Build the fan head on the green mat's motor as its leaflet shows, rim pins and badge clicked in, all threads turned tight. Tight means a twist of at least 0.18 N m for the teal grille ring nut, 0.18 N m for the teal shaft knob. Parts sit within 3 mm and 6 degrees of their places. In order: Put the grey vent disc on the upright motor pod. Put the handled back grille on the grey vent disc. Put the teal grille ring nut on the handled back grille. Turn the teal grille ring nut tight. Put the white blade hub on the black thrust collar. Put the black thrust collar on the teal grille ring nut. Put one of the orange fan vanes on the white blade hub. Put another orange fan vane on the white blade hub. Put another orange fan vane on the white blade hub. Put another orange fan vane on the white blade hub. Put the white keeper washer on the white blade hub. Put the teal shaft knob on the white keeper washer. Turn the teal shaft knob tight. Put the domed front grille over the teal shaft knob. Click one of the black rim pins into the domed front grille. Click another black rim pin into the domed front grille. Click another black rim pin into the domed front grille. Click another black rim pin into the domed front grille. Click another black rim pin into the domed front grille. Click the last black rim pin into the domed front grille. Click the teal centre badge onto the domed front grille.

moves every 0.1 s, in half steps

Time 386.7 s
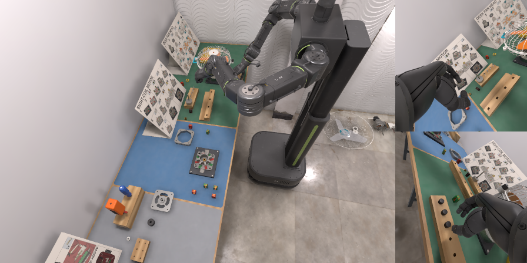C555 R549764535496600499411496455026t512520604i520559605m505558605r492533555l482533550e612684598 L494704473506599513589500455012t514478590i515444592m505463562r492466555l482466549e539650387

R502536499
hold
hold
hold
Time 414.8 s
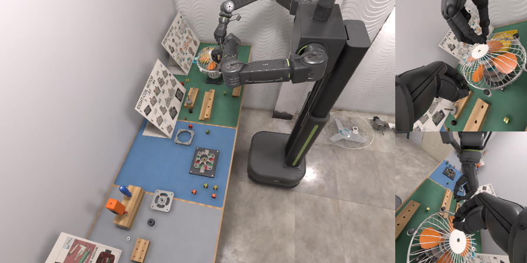C555 R523706556498600496453495412008t512527605i520547606m506548605r491536547l482535543e602654602 L515716530496600503577505436007t512471605i520451605m504453605r492465547l482465542e529663438

B518498499
B529497498
L492504500499500498500 B537496497
B542495497
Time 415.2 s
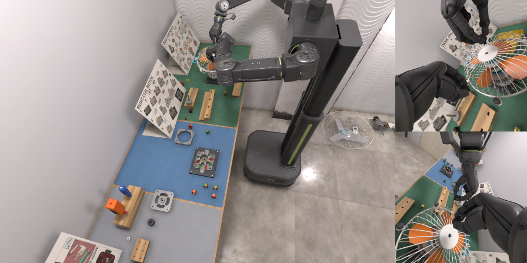C555 R513706560498600496453495412008t512527605i520547606m506548605r491536547l482535543e591654606 L505716534496600503577505436007t512471605i520451605m504453605r492465547l482465542e519664442

B543495498
B538495498
B530496498
B519498499
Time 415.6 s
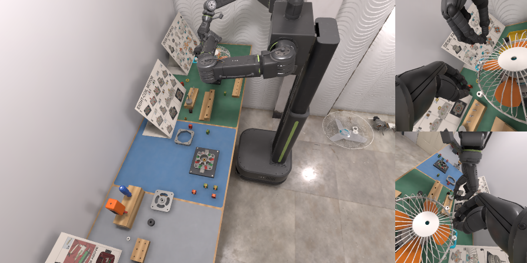C555 R497706567499600496452495412008t512527605i520547606m506548605r491536547l482535543e578654612 L489716541497600503576504435007t512471605i520451605m504453605r492465547l482465542e503663448

hold
Li498511496m501506498r499499499
hold
hold
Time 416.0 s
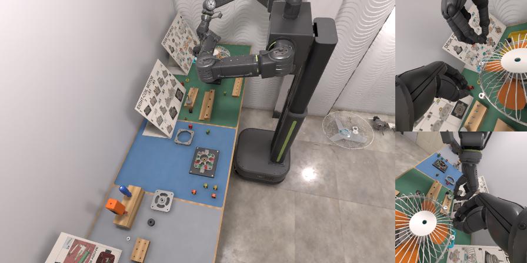C555 R497705567498600496452495412008t512527605i520547606m506548605r491536547l482535543e576654613 L489715540496600503576505435007t512471605i520451605m506453606r491464547l482465542e501663448

hold
hold
L499500498
hold
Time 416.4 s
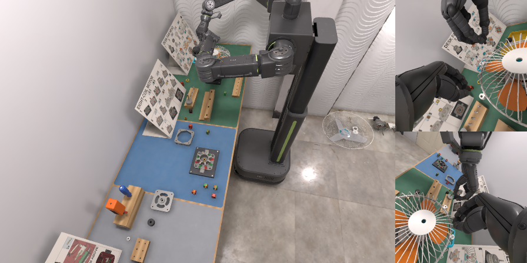C555 R495706567499600496452495412008t512527605i520547606m506548605r491536547l482535543e575654613 L488716541497600503576504435007t512471605i521451605m506453606r491464547l482465542e501663449

hold
hold
hold
R482500503 L497510480
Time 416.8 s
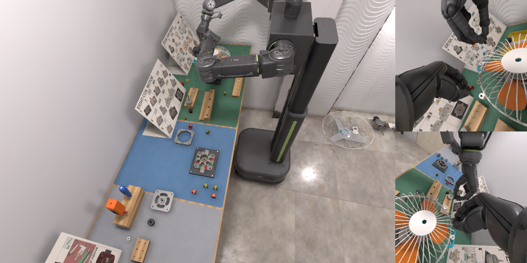C555 R496706567498600496452495412008t512527605i520547606m506548605r491536547l482535543e576654613 L488716541496600503576504435007t512471605i521451605m506453606r491464547l482465542e501663449

R463504508 L491520459
R439518513 L485534431
R426538517 L481540416t503484494m499506497
R430566515 L482538420
